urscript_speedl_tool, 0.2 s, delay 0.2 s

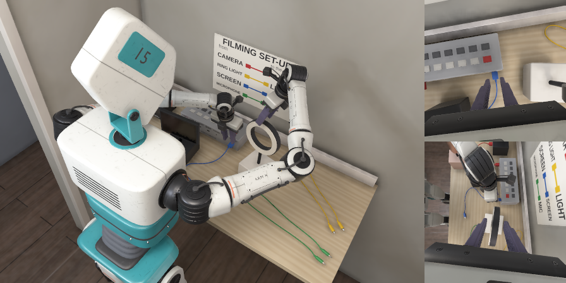R 218 946 1038, -24 94 24, 70 0 71, 48. L 104 1174 1149, 14 97 20, 82 0 -57, 29. Base. Camera 2049, 2 72 69, 100 -2 0

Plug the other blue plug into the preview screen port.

speedl(in_tool([0.000, 0.000, 0.000, 0.00, 0.00, 0.00]), a=5) # right
rq_move(160) # right
speedl(in_tool([-0.015, -0.003, -0.051, 0.00, 0.00, 0.00]), a=5) # left
rq_move(198) # left
set_base([0.000, 0.000, 0.00])
